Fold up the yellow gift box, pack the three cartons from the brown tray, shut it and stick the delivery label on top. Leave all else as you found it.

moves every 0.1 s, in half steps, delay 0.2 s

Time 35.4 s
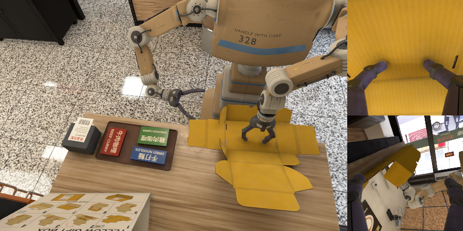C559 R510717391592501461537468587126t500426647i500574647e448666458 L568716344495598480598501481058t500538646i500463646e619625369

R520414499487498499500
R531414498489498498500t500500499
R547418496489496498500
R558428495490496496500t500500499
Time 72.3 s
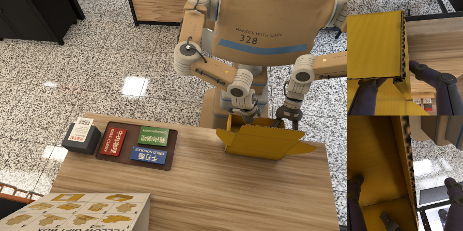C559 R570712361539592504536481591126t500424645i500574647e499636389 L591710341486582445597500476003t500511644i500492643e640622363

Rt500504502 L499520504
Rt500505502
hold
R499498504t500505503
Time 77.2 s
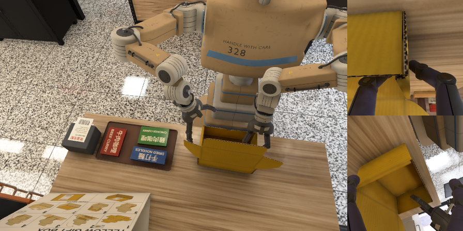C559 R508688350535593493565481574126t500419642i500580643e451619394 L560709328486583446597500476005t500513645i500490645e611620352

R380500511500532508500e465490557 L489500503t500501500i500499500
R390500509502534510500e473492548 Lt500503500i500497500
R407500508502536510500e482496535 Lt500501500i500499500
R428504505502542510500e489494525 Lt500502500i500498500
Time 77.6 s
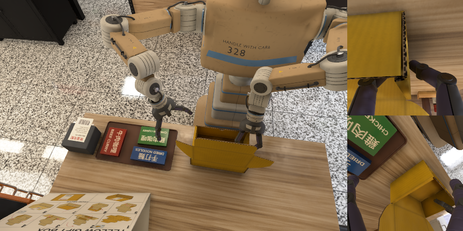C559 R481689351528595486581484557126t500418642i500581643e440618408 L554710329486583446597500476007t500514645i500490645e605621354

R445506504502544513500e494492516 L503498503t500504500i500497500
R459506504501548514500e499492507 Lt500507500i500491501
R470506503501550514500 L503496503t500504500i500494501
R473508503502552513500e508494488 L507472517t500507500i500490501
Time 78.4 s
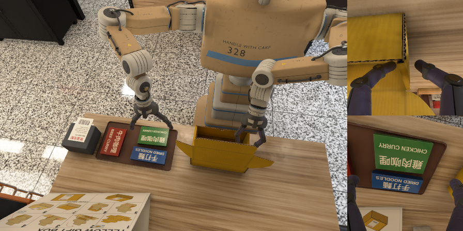C559 R459695352499598479599499490126t500418642i500581643e438615414 L556701335485583446597501476032t500525646i500477646e606612357

L551446530e532434521
L567450525500500500500e545436519
L573458520e552440520
L578458521e559448515
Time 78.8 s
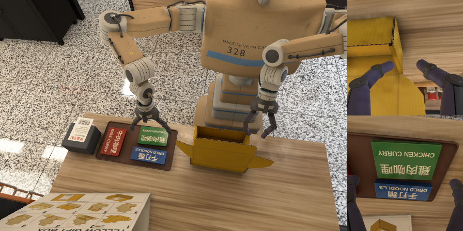C559 R458701352497598480599500485126t500418642i500581643e438617412 L564690341485583446597501475036t500527646i500474647e609600361

L575460521e564460509
L552472514e546476506
hold
R501498501
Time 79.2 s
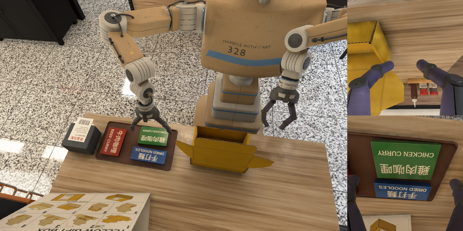C559 R459701352497598480599500485126t500418642i500581643e438617412 L580682345485582445597501475036t500527646i500474647e624587365

hold
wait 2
L504498501
R504494501 L506498500
R506494500
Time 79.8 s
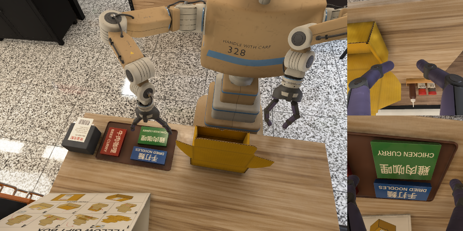C559 R458701352497598480599500485126t500418642i500581643e438617412 L580682345485583446597501475036t500527646i500474647e624587365

hold
L503498503
hold
R502502504
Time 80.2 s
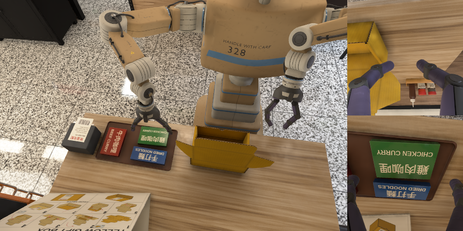C559 R459701352497598480599500485126t500418642i500581643e438617412 L581682344485583446597501475036t500527646i500474647e624587365

R500522506
R499540507500502500500
R499544507
R500540506t500510504i500492504
R502534504t500514504i500488504
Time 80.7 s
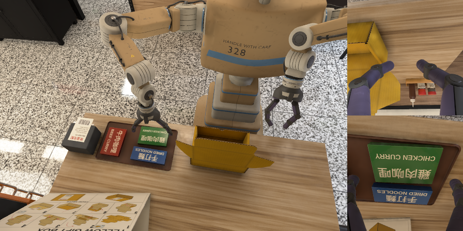C559 R459706353497598480599500485126t500418642i500581643e437620412 L581682344485583446597501475036t500527646i500474647e624587365

R502528504i500488503
R501514501499500501500t500501501i500495502
Rt500507504i500487505
Rt500516506i500473507
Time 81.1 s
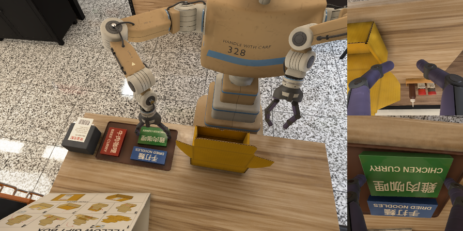C559 R458714353497598480599500484126t500428645i500572646e437624411 L581682344485583446597501475036t500527646i500474647e624587365

Rt500520505i500468506
Rt500521504i500466505
Rt500523504
hold
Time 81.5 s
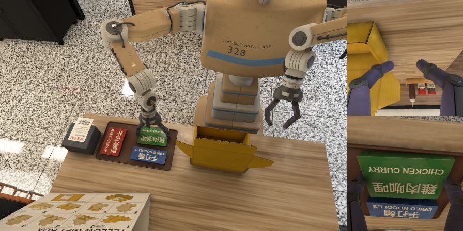C559 R458714353497598479599500484124t500430647i500571647e437624410 L581682344485583446597501475036t500527646i500474647e624587365

hold
R503454503
R509412502
R528396498500502500500e514446499
R548404495e526446483
R569422489500504500500e539444468
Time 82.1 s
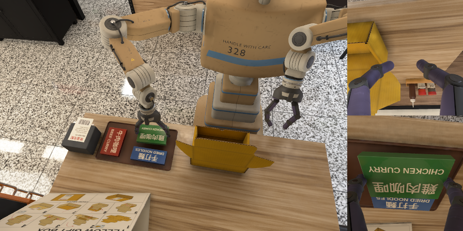C559 R459706353497598479599500484124t500430647i500571647e437620412 L580682344485583446597501475036t500527646i500474647e624587365

R584440484e551442457
R597462479500502500500e562456443
R603480474e569472435
R606492471
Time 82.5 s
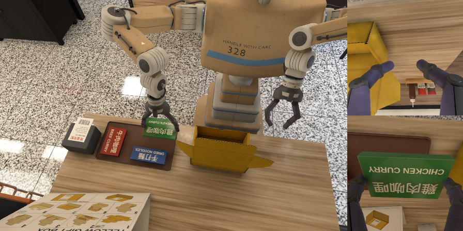C559 R472690351496598479598500482124t500430647i500571647e444608407 L581682344485583446597501475036t500527646i500474647e625587365

R606492471500502500500
R605494473
R606492471
R606494471
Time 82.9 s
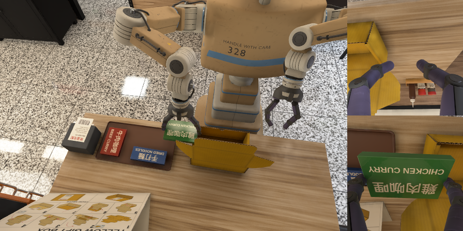C559 R493688345495598480598501481124t500430647i500571647e459604394 L581682344486583446597501475036t500527646i500474647e624587365

R603494472e591498461
R598498472e590500468
R588506474499500499500e582512471
R559528483e555528474
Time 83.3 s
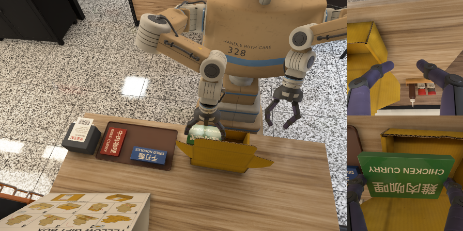C559 R516688339495598480598501481124t500430647i500571647e478603383 L581682344486583446597501476036t500527646i500474647e624587366

R528548490e526534480
R508560497e510540482
R500564500e502544483
R497568503e501546484
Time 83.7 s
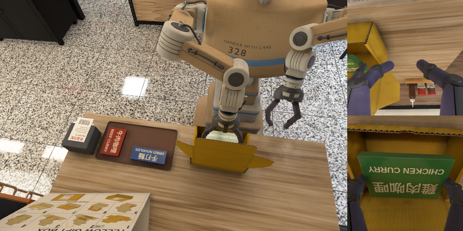C559 R529694334495598480598501480124t500430647i500571647e491608378 L581682344485583446597501475036t500527646i500474647e624587365

R500564503
R500552503
R500540503t500516503i500474505
R500522503t500505502i500491503
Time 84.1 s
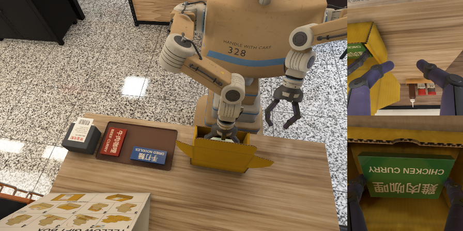C559 R529709334496598480598500480124t500430647i500571647e492617375 L581682344485583446597501475036t500527646i500474647e624587366

Rt500499500i500501500
Rt500497500i500503499
R499498501t500496499i500504498
hold
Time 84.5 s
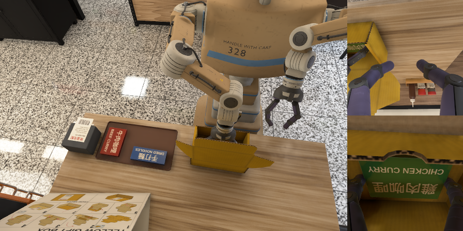C559 R529714334496598480598500481126t500427646i500573647e492621374 L581682344485583446597501475036t500527646i500474647e625587366

Ri500502499
Rt500498499i500502500
hold
Ri500501500
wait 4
R497498503
hold
hold
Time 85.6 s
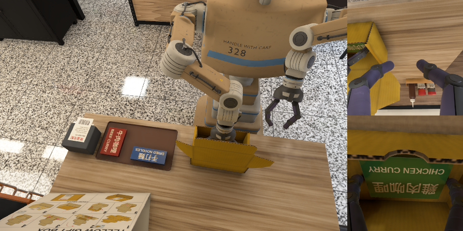C559 R529715334496598480598500481126t500423645i500577645e492621374 L581682344485583446597501475036t500527646i500474647e625587366

R500498503
hold
R500492503
R500466506
R500436506
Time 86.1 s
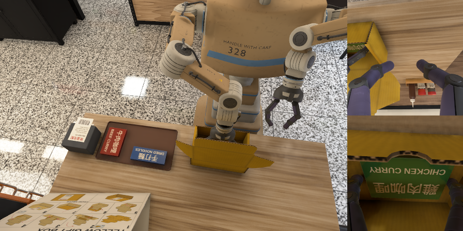C559 R529715334496598480598500481126t500423645i500577645e492621374 L581682344485583446597501475036t500527646i500474647e625587366

R500422506
R502418507
R498414511500502500500e498444520
R490416518500506500500t500497498i500503498e494438527
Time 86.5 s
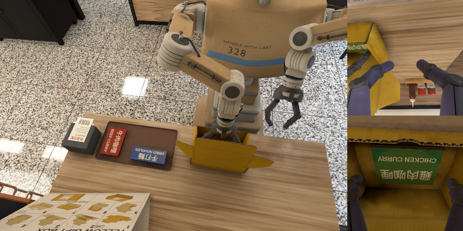C559 R529702335496598479598500481126t500423645i500577645e490614376 L581682344485583446597501475036t500527646i500474647e625587366

R460442523501516501500e472456526
R429474528501528501500t500496498i500504498e452476524
R409492526501534499500e438486525
R402498528501538499500t500499499e433492526
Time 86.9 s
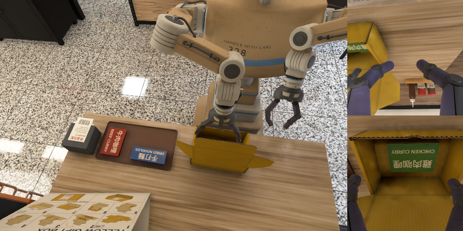C559 R523688338494598480596500473126t500420643i500579644e487603381 L581682344485583446597501475036t500527646i500474647e624587365

R402500528501538501500e444488530
R402500528501536501500e447492533
R402500528501538501500e441500533
R401500527501538501500e442506532
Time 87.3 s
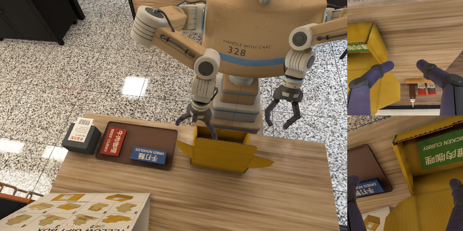C559 R502688343489598482585500448126t500419642i500581643e473600387 L581682344485583446597501475036t500527646i500474647e624587365

R405500525501538501500
R404500524499538501500
R405500519499538501500
R404500514500538503500
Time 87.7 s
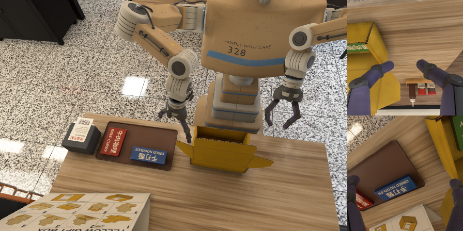C559 R481689349485598486567500426126t500419642i500581643e460600395 L581682344485583446597501475036t500527646i500474647e624587365

R408502506501536501500
R408504501501536501500e480512514
R409504497499538501500e488510508
R412502494499538501500
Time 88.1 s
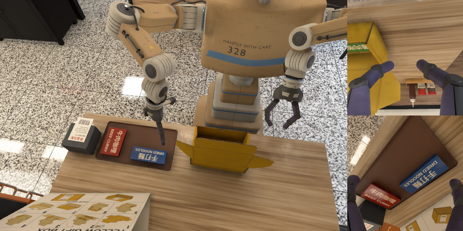C559 R460690351482598491545500411126t500419642i500581643e451604402 L581682344485583446597501475036t500527646i500474647e624587365

R410502492500538503500
R410504492500538503500
R409504494500538503500
R409504494497536503500
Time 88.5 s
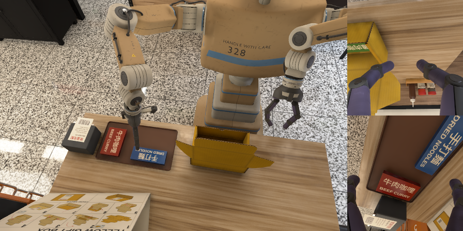C559 R440691350480598497518501402126t500419642i500581643e448606403 L581682344485583446597501475036t500527646i500474647e625587365

R410504492497536503500
R415510493500534503500
R440530495500526503500
R469548496497514503500
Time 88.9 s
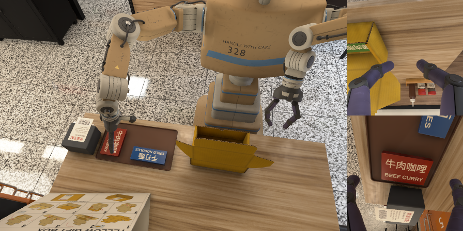C559 R421693348480598502490501400126t500419642i500581643e449612398 L581682344485583446597501475036t500527646i500474647e625587365

R487536499
R499512501
R504498501499500501500
hold
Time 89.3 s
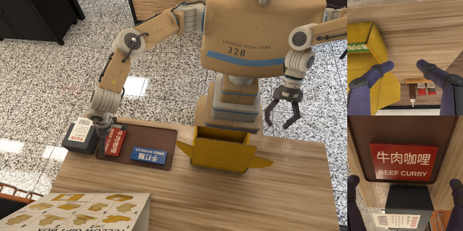C559 R414701347480598504481500402126t500419642i500581643e452620392 L580682344485583446597501475036t500527646i500474647e625587365

hold
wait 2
R504496504
R507494504
hold
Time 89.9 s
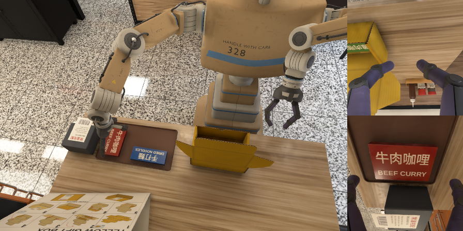C559 R414701347480598504481500402126t500419642i500581643e452621392 L581682344485583446597501475036t500527646i500474647e625587365

R504496504
hold
hold
R499518510
R495540514
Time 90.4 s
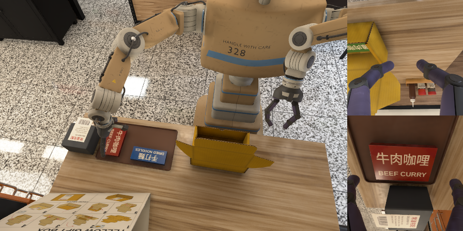C559 R414701347480598504481500402126t500419642i500581643e452620393 L581682344485583446597501475036t500527646i500474647e625587365

R494546513
R498542509t500508504i500491503
R502534507t500509503i500495502
R503528505t500509504i500486505
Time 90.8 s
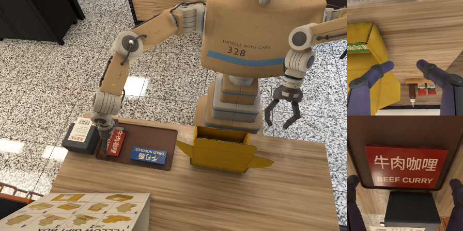C559 R413709349480598504481500402126t500419642i500581643e450624394 L580682344485583446597501475036t500527646i500474647e625587365

R503516503t500506501i500492501
Rt500499500i500488504e504520490
R503496503500500500500t500507503i500478506
Rt500517505i500466506
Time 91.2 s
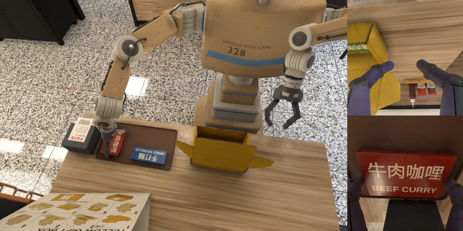C559 R413715349480598504481500402126t500427645i500571646e449629393 L581682344485583446597501475036t500527646i500474647e624587365

Rt500519505i500469505
Rt500524506i500467502
hold
hold
hold
